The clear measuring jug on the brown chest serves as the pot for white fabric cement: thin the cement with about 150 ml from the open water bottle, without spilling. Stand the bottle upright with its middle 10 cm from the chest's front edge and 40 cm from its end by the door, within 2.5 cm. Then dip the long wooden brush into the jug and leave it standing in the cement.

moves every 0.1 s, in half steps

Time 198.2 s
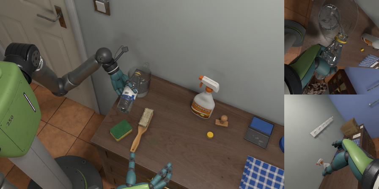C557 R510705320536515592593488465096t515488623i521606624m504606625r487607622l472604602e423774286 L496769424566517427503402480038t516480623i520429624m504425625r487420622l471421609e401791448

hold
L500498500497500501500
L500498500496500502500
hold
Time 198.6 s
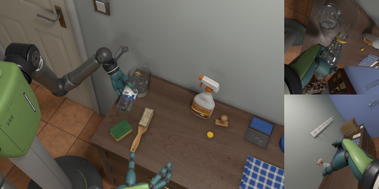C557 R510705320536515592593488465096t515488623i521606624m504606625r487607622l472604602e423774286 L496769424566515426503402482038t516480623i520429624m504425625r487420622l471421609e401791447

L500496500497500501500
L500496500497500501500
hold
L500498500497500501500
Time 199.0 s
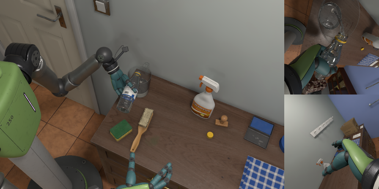C557 R510705320536515592593488465096t515488623i521606624m504606625r487607622l472604602e423774286 L496768424566515426504401484038t516480623i520429624m504425625r487420622l471421609e401791447

L500498500496500502500
hold
hold
hold
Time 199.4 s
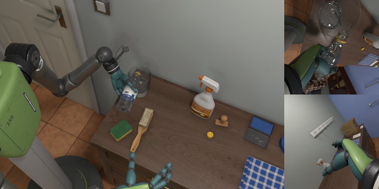C557 R510705320536515592593488465096t515488623i521606624m504606625r487607622l472604602e423774286 L496768424566514426504401485038t516480623i520429624m504425625r487420622l471421609e401791447

hold
hold
hold
hold
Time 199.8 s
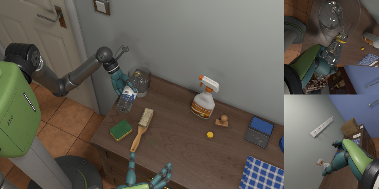C557 R510705320536515592593488465096t515488623i521606624m504606625r487607622l472604602e423774286 L496768424566514426504401485038t516480623i520429624m504425625r487420622l471421609e401791447

hold
hold
hold
L500502500506500497500
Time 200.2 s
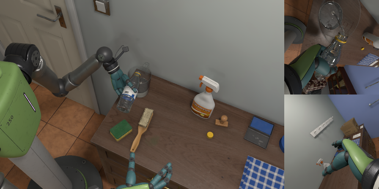C557 R510705320536515592593488465096t515488623i521606624m504606625r487607622l472604602e423774286 L496768424566514426504401485038t516480623i520429624m504425625r487420622l471421609e401791447

L499504502515500495500
L499508502525500493500
L499510502531500490500
L499512502534500490500
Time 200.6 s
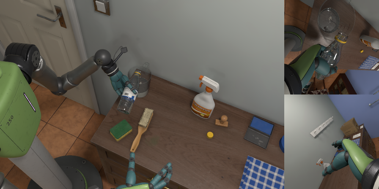C557 R510705320536515592593488465096t515488623i521606624m504606625r487607622l472604602e423774286 L496770424567522429498405469038t516480623i520429624m504425625r487420622l471421609e399790449

L495514501532498489500
L492518502531496486500
L486518504530494485500
L491510504518496489500
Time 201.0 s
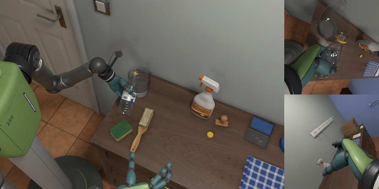C557 R510705320536514592593488465096t515488623i521606624m504606625r487607622l472604602e423774286 L494774425571531437490416447038t516480623i520429624m504425625r487420622l471421609e391790452

hold
hold
hold
hold
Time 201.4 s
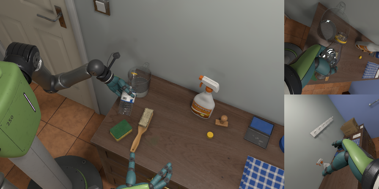C557 R510705320536514592593488465096t515488623i521606624m504606625r487607622l472604602e423774286 L494775425572532439489418444038t516480623i520429624m504425625r487420622l471421609e390790452

hold
hold
hold
hold
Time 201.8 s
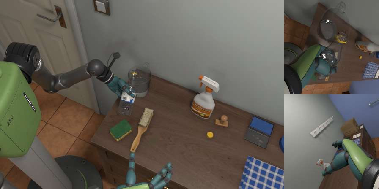C557 R510705320536515592593488465096t515488623i521606624m504606625r487607622l472604602e423774286 L494775425572532439489417445038t516480623i520429624m504425625r487420622l471421609e390790452

hold
hold
hold
hold
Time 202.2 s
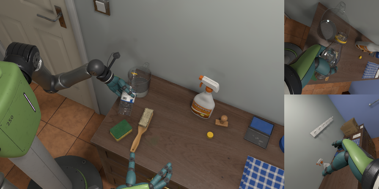C557 R510705320536515592593488465096t515488623i521606624m504606625r487607622l472604602e423774286 L494775425572532439489417445038t516480623i520429624m504425625r487420622l471421609e390790452

hold
hold
L507500488503502499500
L517502475506504497500
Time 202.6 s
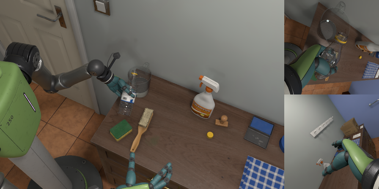C557 R510705320536515592593488465096t515488623i521606624m504606625r487607622l472604602e423774286 L495775424572532438488418444038t516480623i520429624m504425625r487420622l471421609e390790451

L530502460510506494500
L544504444514510492500e541502489
L555504428518512489500e553500484
L563506419520514486500
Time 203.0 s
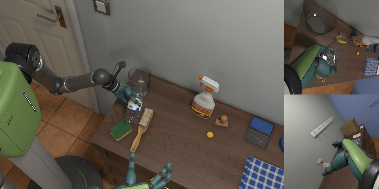C557 R510705320536515592593488465096t515488623i521606624m504606625r487607622l472604602e423774286 L504776413570534437479425437038t516480623i520429624m504425625r487420622l471421609e399791449

L566506414522516485500
L562506416522516485500
L560504419522516485500
L556504426522516485500e554490474
